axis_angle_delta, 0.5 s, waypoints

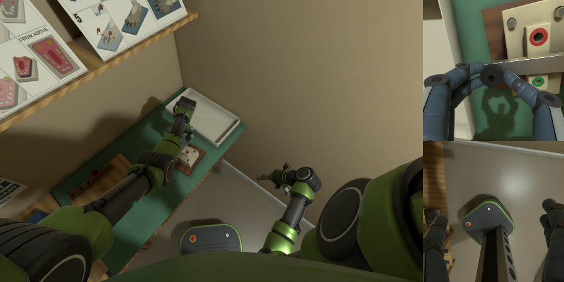R 326 -332 107, 6 -4 -100, -54 -84 0, 126, tips 0 -75 146, 12 74 147, -12 74 147. L 626 81 130, 9 -14 -99, -60 78 -17, 23, tips 0 21 145, 12 -20 146, -12 -19 146. Base. Camera 102 -6 970, 50 -5 -86, -9 -100 0

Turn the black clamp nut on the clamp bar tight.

right position: 0.0 0.0 0.0
left position: 0.2 -0.1 0.0; rotation: 0.01 0.00 -1.00 79.8; gripper: 0.9; thumb: 0.0 -1.1 -0.3; index: 0.0 0.9 -0.3; middle: 0.0 0.7 -0.3
base: 0.0 0.0 0.0
